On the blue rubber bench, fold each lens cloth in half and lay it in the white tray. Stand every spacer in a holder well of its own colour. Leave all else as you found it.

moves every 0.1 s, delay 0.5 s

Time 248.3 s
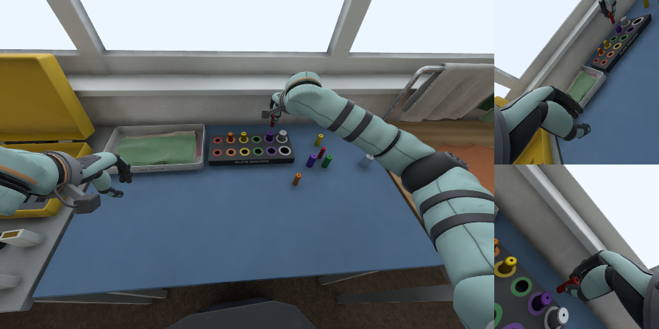C553 R518596369498598517487483598007t513530604i517551605m503548605e584571299 L437587298500600500497500400020t513477605i518445605m503444605e373565241 E492538

R461498492e466496504
R465499493e469495502
R471502494e473498500
R477506495
R487512496
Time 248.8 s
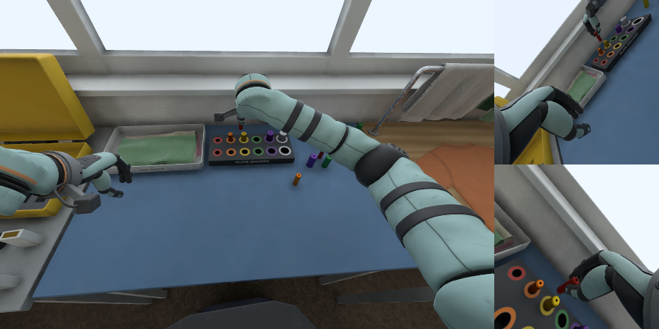C553 R492596365498598517487483598007t513530604i518551605m504547605e563572303 L437587298500600500497500400020t513477605i518445605m503444605e373565241 E492538

R496515498
R500514499
R501511499
hold
R501500499
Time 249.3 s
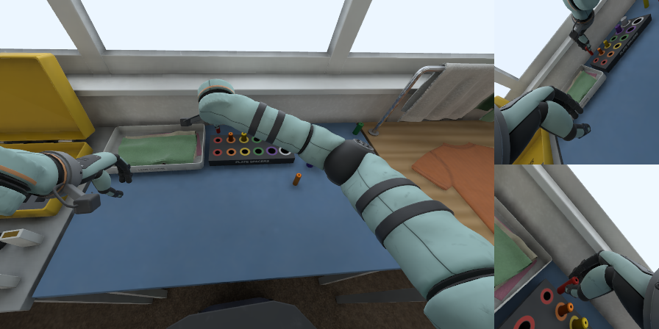C553 R477599362498598517486483598007t513530605i518551605m504547605e550571303 L437587298500600500497500400020t513477605i518445605m503444605e373565241 E492538

hold
hold
hold
hold
R502498498
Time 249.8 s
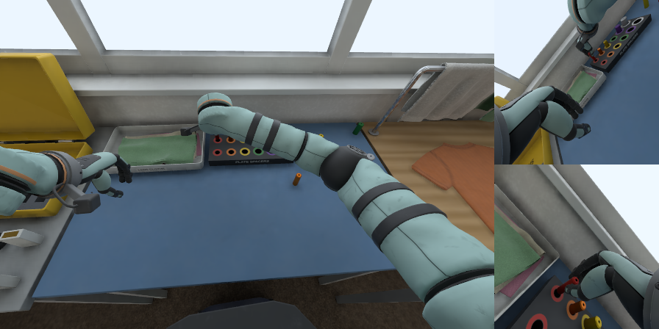C553 R477605362498598517486482598007t513530605i518551605m504547605e550574302 L437587298500600500497500400020t513477605i518445605m503444605e373565241 E492538

Rt501508497i499495498m500498499
R502498499
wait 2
R502500499t501505499i500497499m500499500
R502501498
R501503498
R501505499
R501507499
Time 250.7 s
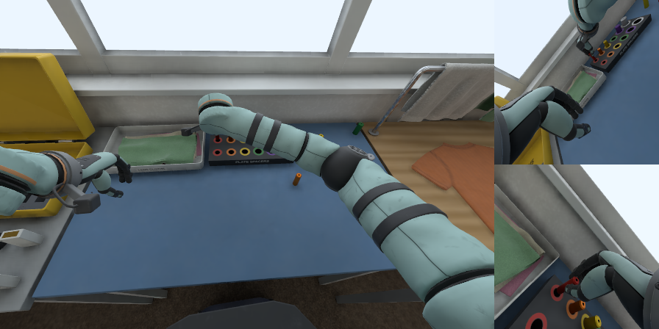C553 R477605362498598517486482598007t513530604i517551605m503548605e550574302 L437587298500600500497500400020t513477605i518445605m503444605e373565241 E492538

R501507499
R501506499
R501504499
R502503499
R502502499
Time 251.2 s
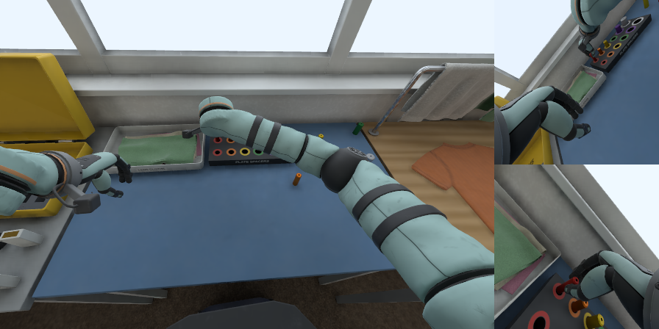C553 R477607362498598517486483598008t513530605i518551605m503548605e551575302 L437587298500600500497500400020t513477605i518445605m503444605e373565241 E492538

hold
hold
Rt500504499
Rt500501500i500499500m500499500
Rt500499500i500501500m500501500
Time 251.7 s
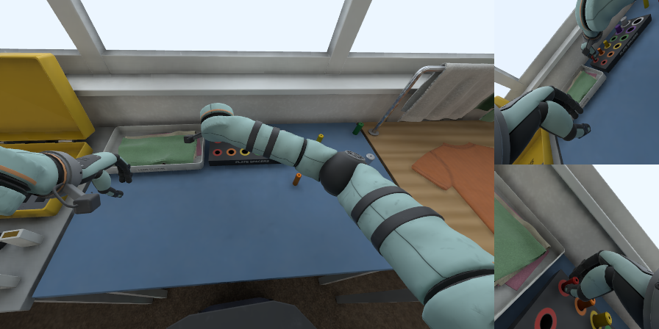C553 R477611362498598517486483598008t513530605i518551605m503548605e551577301 L437587298500600500497500400020t513477605i518445605m503444605e373565241 E492538

Rt500499500i500502500m500502500
Rt500498500i500502500m500503500
Rt500497500i500503500m500503500
Rt500494500i500506500m500507500
Rt500493500i500506500m500508500
Ri500503500
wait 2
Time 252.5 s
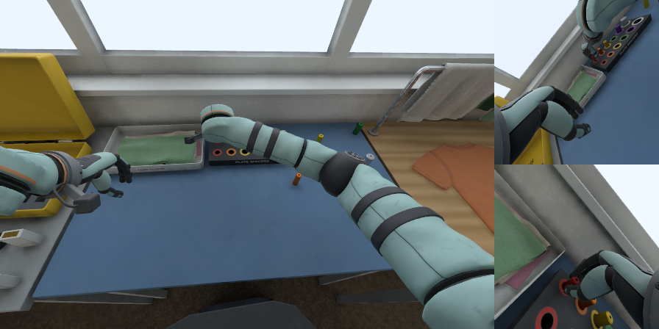C553 R477611362498598517486482598012t513528605i518554605m503550605e551577301 L437587298500600500497500400020t513477605i518445605m503444605e373565241 E492538

hold
hold
hold
R501493499t500496500i500504500m500504500
R501487499
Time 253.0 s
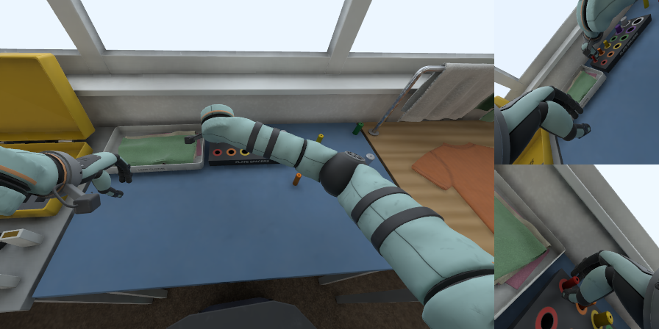C553 R477611362498598517486482598026t513521605i518559605m503558606e551577301 L437587298500600500497500400020t513477605i518445605m503444605e373565241 E492538

R501483499i500503500
R502480499e501489504
R510480500
R519483501
R528490502
R536496504
R542498505499501500500
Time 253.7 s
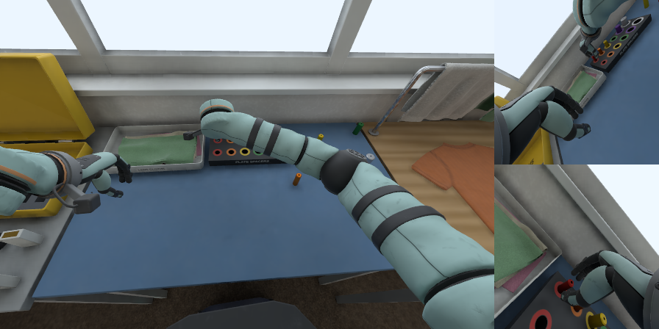C553 R477606362498598517486482598033t513517605i518562605m503562606e551574302 L437587298500600500497500400020t513477605i518445605m503444605e373565241 E492538

R546499505498501500500
R548499505498501500500
R548498505498502500500e535495493
R548498505498502500500
R549498506498502499500
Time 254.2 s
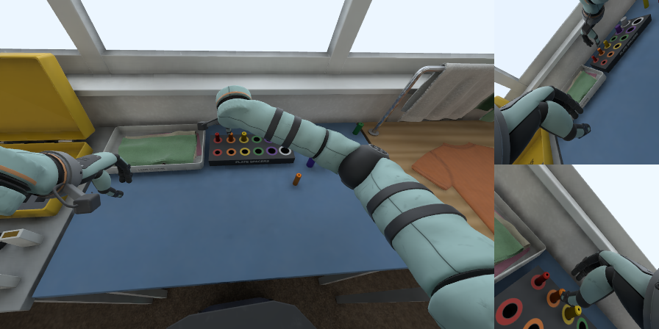C553 R491601364498598517487483598033t513517605i518562605m503562606e565574302 L437587298500600500497500400020t513477605i518445605m503444605e373565241 E492538

R549499506
R548499506498501500500
R548499505498502500500
R548498505
R548498505499501500500
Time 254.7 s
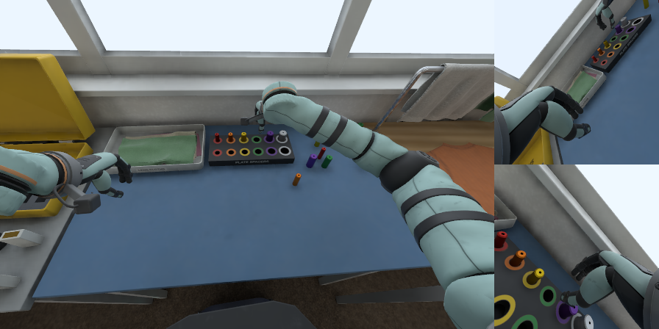C553 R517601367498599514489486598033t513517605i518562605m503562606e586572298 L437587298500600500497500400020t513477605i518445605m503444605e373565241 E492538

R548498505498502499500
R548498506498502499500
R547498506498501500500
R548499505498501500500
R548499505499502500500
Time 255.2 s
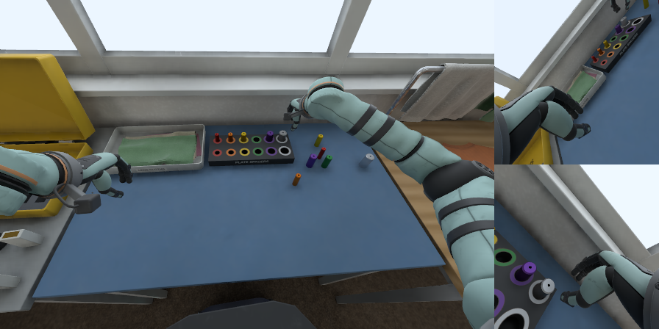C553 R544601371499599511492489599033t513517605i518562605m503562606e602569290 L437587298500600500497500400020t513477605i518445605m503444605e373565241 E492538

R547498506499502500500
R546498508499501499500
R543498509499501499500
R540498510
R536498511
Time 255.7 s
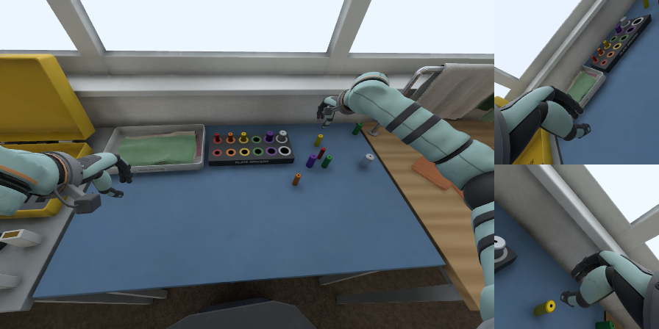C553 R571601375499600507494493600033t513517605i518562605m503562606e611565283 L437587298500600500497500400020t513477605i518445605m503444605e373565241 E492538

R533499510
R529501508
R524504507
R515512504
R506517501
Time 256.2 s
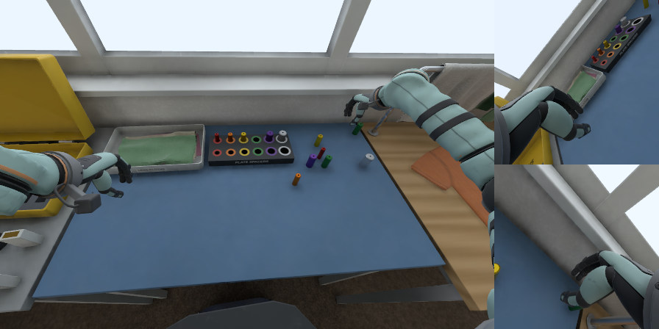C553 R595601381499600505496495600033t513517605i518562605m503562606e612563283 L437587298500600500497500400020t513477605i518445605m503444605e372565241 E492538

R501517499
R500515498
R499512498
R499509498
hold
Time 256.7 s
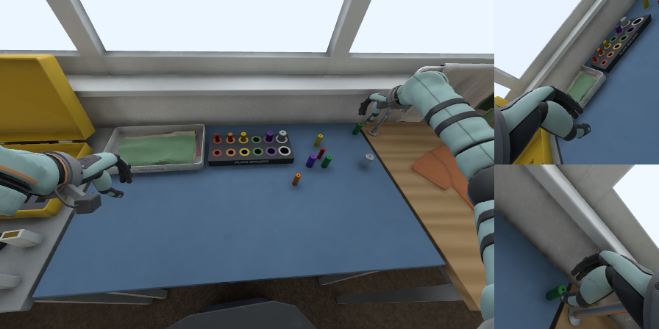C553 R608606385500600505496495600033t513517605i518562605m503562606e608565286 L437587298500600500497500400020t513477605i518445605m503444605e372565241 E492538

R500500499
hold
hold
hold
hold
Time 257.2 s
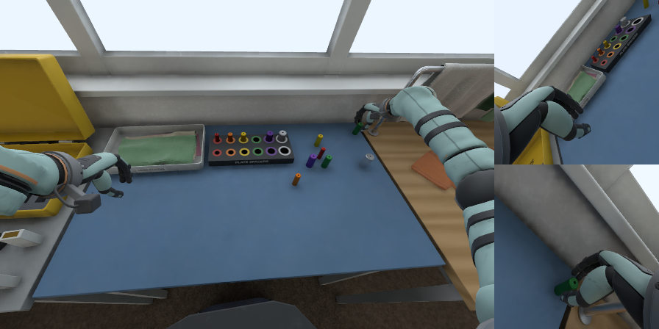C553 R608613385500600506496494600033t513517605i518562605m503562606e607568286 L437587298500600500497500400020t513477605i518445605m503444605e372565241 E492538

R498497498
R497497498
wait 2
Rt500504500i500497500m500497500
Rt500506500i500495500m500494500
Rt500506500
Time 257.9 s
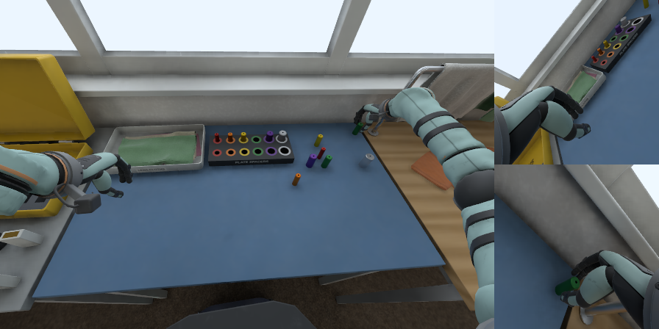C553 R608613385500600506496494600033t513517605i518562605m503562606e607568286 L437587298500600500497500400020t513477605i518445605m503444605e372565241 E492538

Rt500506500i500495500m500494500
Rt500505500i500495500m500494500
Rt500504500i500495500m500494500
Rt500505500i500495500m500494500
Rt499500500i500495500m500499500
Rt500503499i500499500m500498499
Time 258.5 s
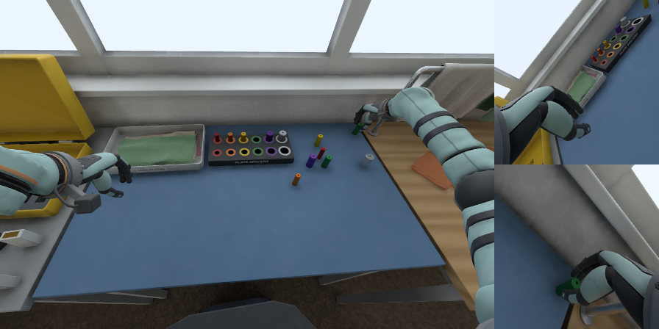C553 R608613385500600506496494600023t513522605i518558605m503557606e607568286 L437587298500600500497500400020t513477605i518445605m503444605e372565241 E492538

Rt500508497i500497498m500497498
Rt501513496i499495498m500496498
Rt501511497
hold
Rt500507498i500496499
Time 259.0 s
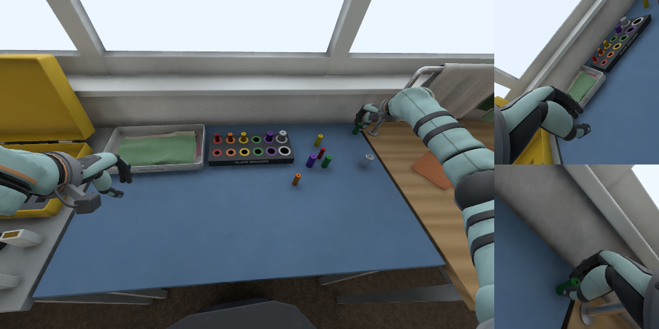C553 R608613385500600506496494600016t513524605i518552606m503552606e607568286 L437587298500600500497500400020t513477605i518445605m503444605e372565241 E492538

hold
hold
R499493497t500508498
R499486497
R499480496e504489500
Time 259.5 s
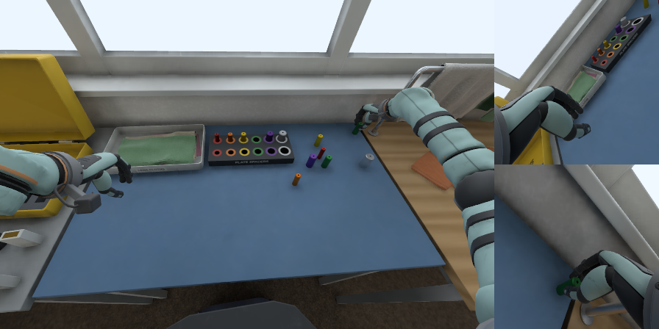C553 R608613385500600506496494600014t513526604i517552605m503552606e607568286 L437587298500600500497500400020t513477605i518445605m503444605e372565241 E492538

R498475496
R496469495
R492467494
R478475492
R463486491500499500500
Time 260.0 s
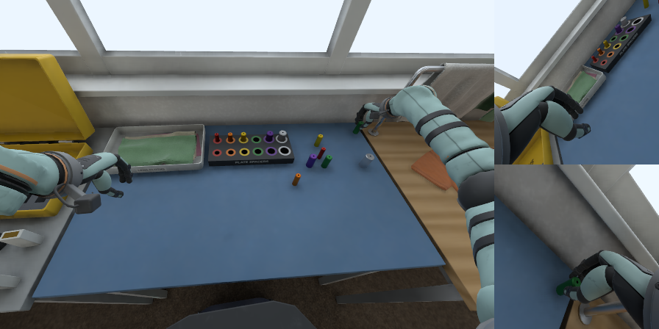C553 R608610384500600506496494600014t513526604i518552605m503552606e609566285 L437587298500600500497500400020t513477605i518445605m503444605e372565241 E492538

R455494491t500509497i500494498
R452497491500498501500t500511497m501495498
R451498491500497501500i499493498
R452498490i499494498
R452497490499498500500
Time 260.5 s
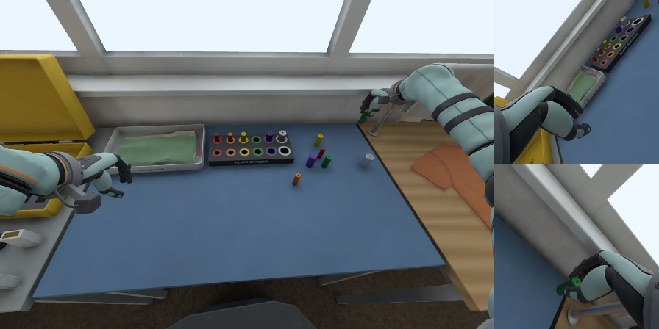C553 R600597381500600506496494600014t513526604i518552605m503552606e612560283 L437587298500600500497500400020t513477605i518445605m503444605e372566241 E492538

R452498490499498500500
R451498491500498501500
R452498491500498501500
R452498491500498500500
R452499490500498500500
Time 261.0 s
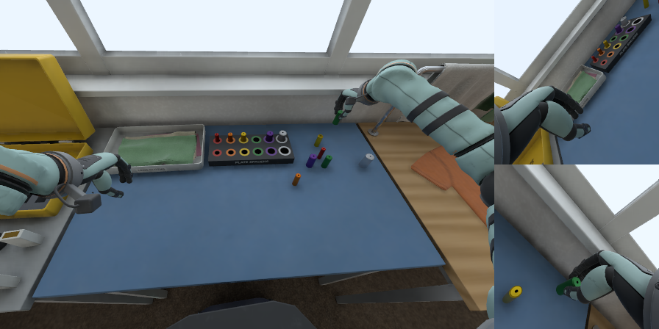C553 R574596377500600506493494600013t513526604i518552605m503552606e609562286 L437587298500600500497500400020t513477605i518445605m503444605e372565241 E492538

R452498490500498500500
R453498491500498500500
R455498491500498501500
R457498491
R462498492500499500500
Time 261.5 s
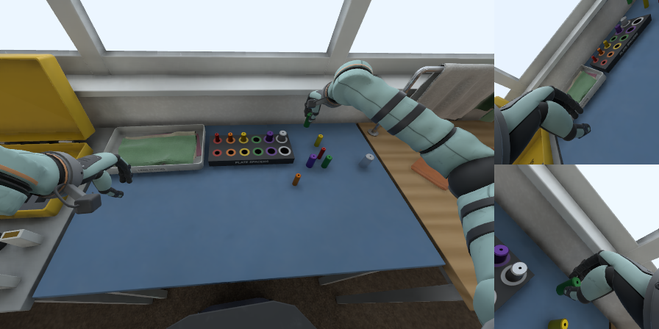C553 R547596372500600505489495599013t513526604i518552605m503552606e599565293 L437587298500600500497500400020t513477605i518445605m503444605e373565241 E492538

R466499493
R471503494t501509497i500495498m500496498
R477507495t501508498i500496499
R488512496m500496499
R497516498
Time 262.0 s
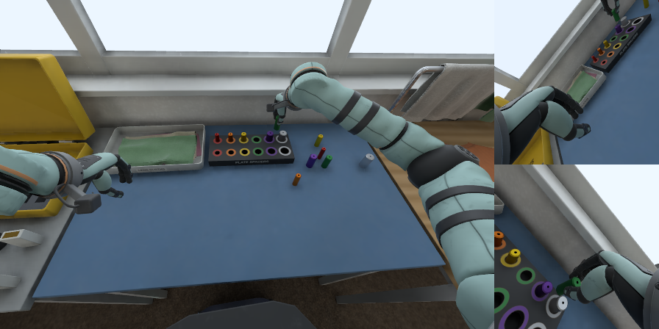C553 R522596367499600505486495599013t513526604i518552605m503552606e585567300 L437587298500600500497500400020t513477605i518445605m503444605e373565241 E492538

R500514499
R501510499
R501505498
hold
R500498499
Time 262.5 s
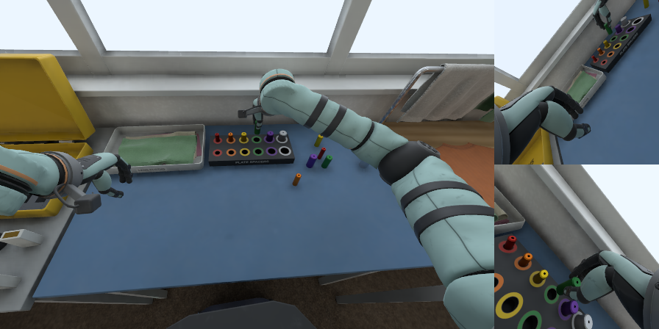C553 R510601365500600505486495599014t513526604i518552605m503552606e578570301 L437587298500600500497500400020t513477605i518445605m503444605e373565241 E492538

hold
hold
R502499500
R503500501
R503501500
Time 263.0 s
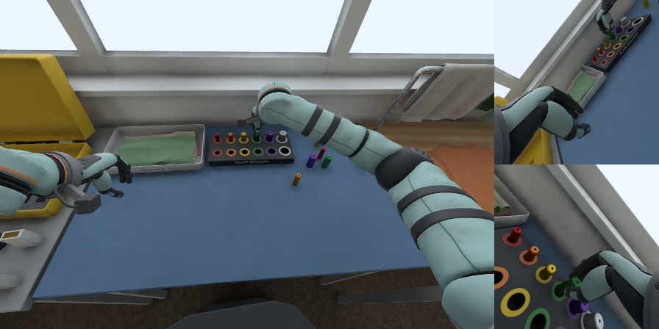C553 R510605365499600505486495599014t513526604i518552605m503552606e578572301 L437587298500600500497500400020t513477605i518445605m503444605e373565241 E492538

R502503499
R501506499e499501500
R500508499e499501500
R500507499
R501506499
R501504498
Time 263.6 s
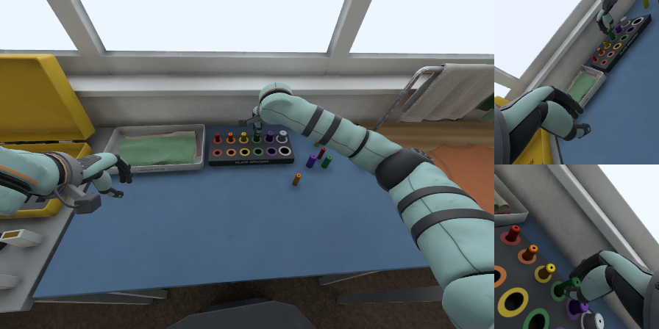C553 R511607365499600505486495599014t513526604i518552605m503552606e578572300 L437587298500600500497500400020t513477605i518445605m503444605e373565241 E492538

R501502498
hold
hold
R500498499
hold
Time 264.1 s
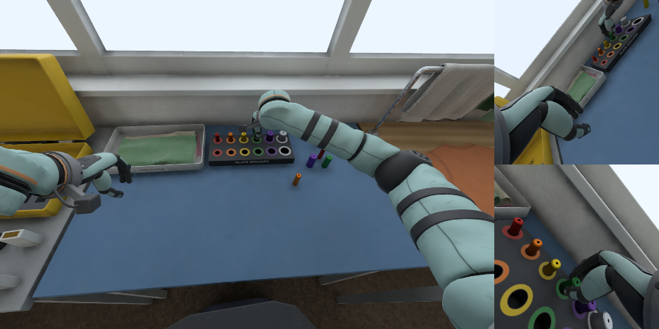C553 R511611365499600505486495599014t513526604i518552605m503552606e578573300 L437587298500600500497500400020t513477605i518445605m503444605e373565241 E492538

hold
hold
R501498499
R502498500
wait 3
Rt500504499i500498499m500498499
Rt499500500i500499500m500499500
Rt500499500i500501500m500501500
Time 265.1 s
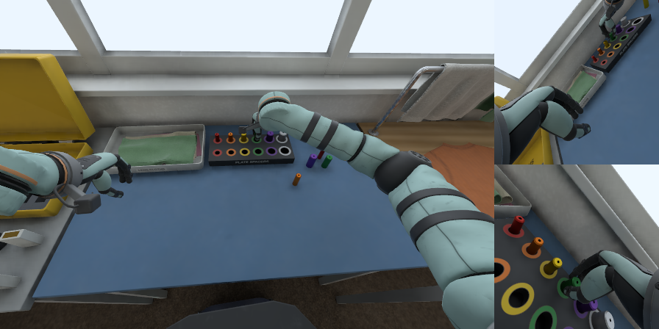C553 R511611366499600505486495599014t513526604i518552605m503552606e578574300 L437587298500600500497500400020t513477605i518445605m503444605e373565241 E492538

Rt500498500i500502500m500502500
Rt500498500i500503500m500503500
Rt500497500i500503500m500503500
Rt500493500i500507500m500508500
Rt500495500m500507499
hold
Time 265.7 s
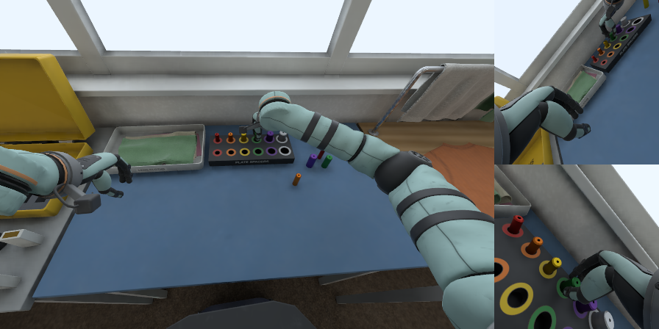C553 R511611366499600505486495599016t513524605i518553605m503553606e578574300 L437587298500600500497500400020t513477605i518445605m503444605e373565241 E492538

hold
hold
hold
hold
Rm501499500
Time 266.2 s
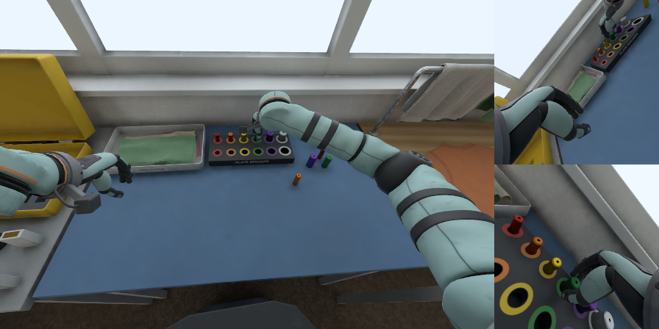C553 R511611366499600505486495599030t513518605i518560605m503560606e578574300 L437587298500600500497500400020t513477605i518445605m503444605e373565241 E492538

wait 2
R500493498t500497500i499503500m500503500
R501486498
R502479499
R505476497i500501500
R517481491
R530488484
R536494481
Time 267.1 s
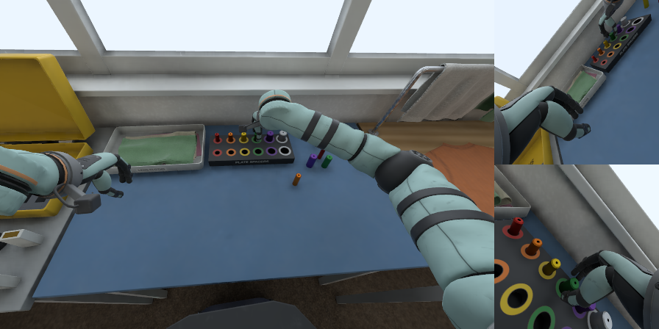C553 R511609365499600505486495599034t513516605i518563605m504563605e578572300 L437587298500600500497500400020t513477605i518445605m503444605e373565241 E492538

R538498480
R538499481
R537499481
R537499480
R538499480
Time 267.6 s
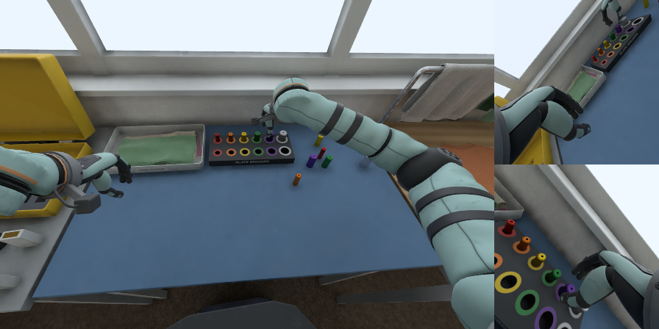C553 R522601360499600506486494599036t513515605i518564605m504564605e590569297 L437587298500600500497500400020t513477605i518445605m503444605e373565241 E492538

R538498480
R535500481
R526509486
R517518491
R508521496
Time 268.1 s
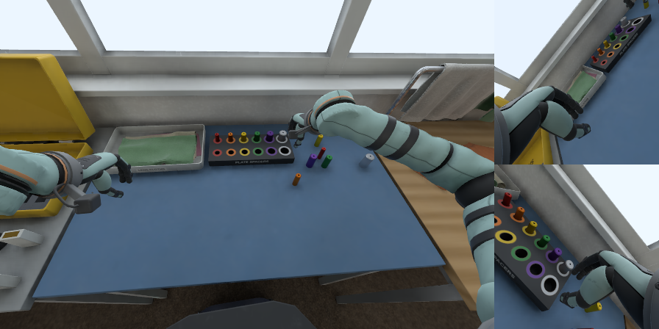C553 R542601350499600506486494599037t513515605i518564605m504564605e610565284 L437587298500600500497500400020t513477605i518445605m503444605e373565241 E492538

R502520499
R500515499
R500510498
R500505499
hold
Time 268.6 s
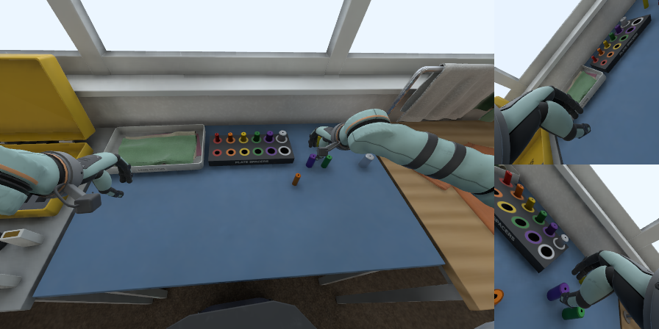C553 R555608344499600505486495599037t513515605i518564605m504564605e619563274 L437587298500600500497500400020t513477605i518445605m503444605e373566242 E492538

hold
hold
hold
hold
R499498499
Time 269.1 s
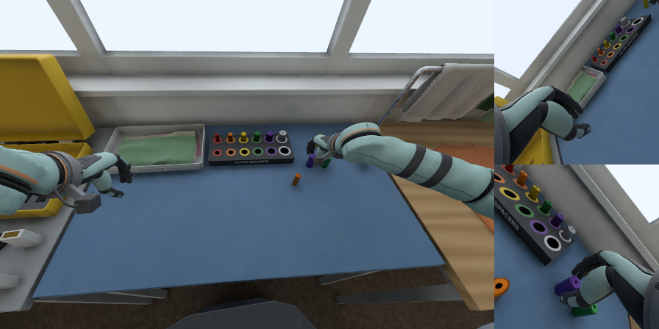C553 R555614344499600505486495599037t513515605i518564605m504564605e619566273 L437587298500600500497500400020t513477605i518445605m503444605e373565241 E492538

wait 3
Rt500506500i500495500m500495500
hold
Ri500495500m500495500
Rt500505500i500495500m500495500
Rt500505500i500495500m500495500
Rt500505500i500495500m500495500
Rt500505500i500495500m500495500
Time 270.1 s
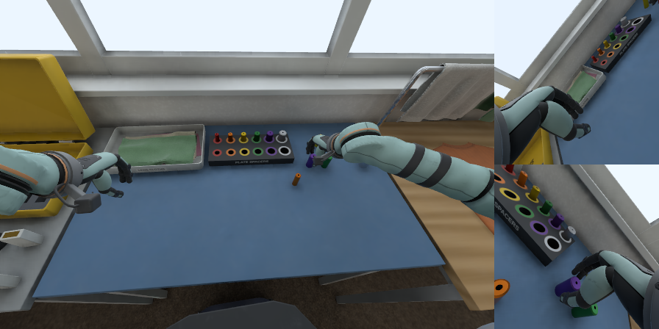C553 R555613344499600505486495599032t513517605i518562605m504562605e619567274 L437587298500600500497500400020t513477605i518445605m503444605e373565241 E492538

Rt500500499i500499500m500497500
R500499499t500505498i500497499m500499499
Rt500510497i500495498m500499499
Rt501513497i500493498m500498499
Rm500497499
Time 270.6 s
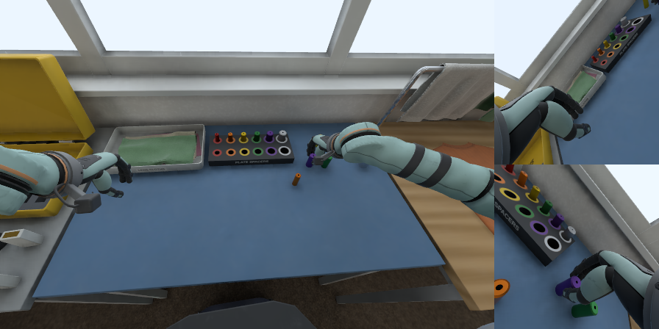C553 R555613344499600505486495599019t513524605i518555606m504555605e619567274 L437587298500600500497500400020t513477605i518445605m503444605e373565241 E492538

Rt501511497
Rt501510497
hold
hold
R500493499
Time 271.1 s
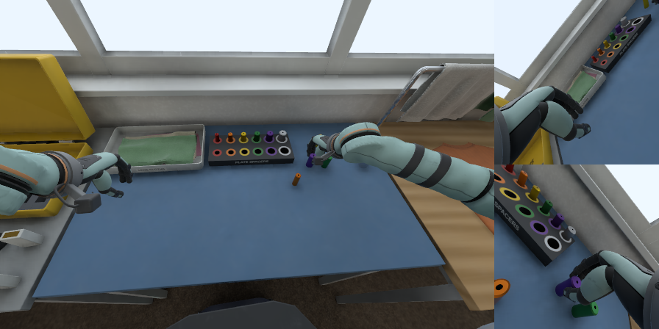C553 R555614344499600505486495599017t513525604i518554605m504555605e619567274 L437587298500600500497500400020t513477605i518445605m503444605e373565242 E492538

R500486499
R500479499
R498474499
R488476502
R478481506
R471489508
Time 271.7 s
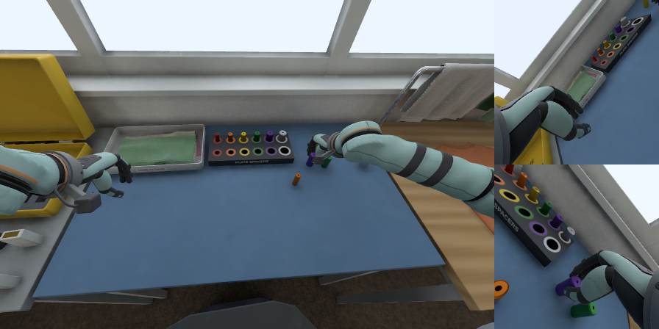C553 R555611344499600505486495599017t513525604i518554605m503555605e619565274 L437587298500600500497500400020t513477605i518445605m503444605e373565241 E492538

R468496508
R466498509
R466498508
R468498508
R470498507
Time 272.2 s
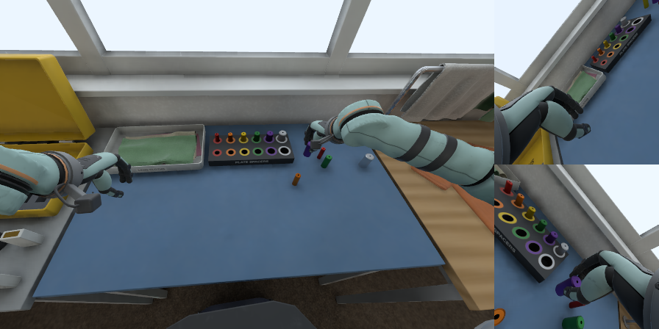C553 R546601346499600505486495599017t513525604i518554605m503555605e613564281 L437587298500600500497500400020t513477605i518445605m503444605e373565242 E492538

R475502506
R482505504
R490507502
R496508500
hold
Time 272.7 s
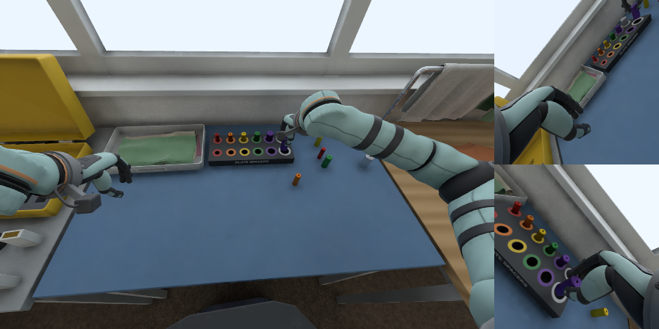C553 R528601351500600505486495599017t513525604i518554605m503555605e599568292 L437587298500600500497500400020t513477605i518445605m503444605e373565241 E492538

R501500499
hold
hold
R500499498
R501500498i499493498m500496498
